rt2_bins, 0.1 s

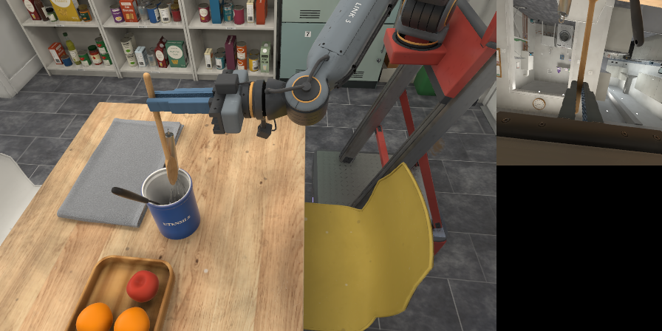R 696 613 414, 100 -1 -7, 1 100 0, 11. Camera 452 1080 779, 11 -66 -74, -99 -12 -4

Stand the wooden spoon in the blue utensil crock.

0 127 128 119 128 128 128 255
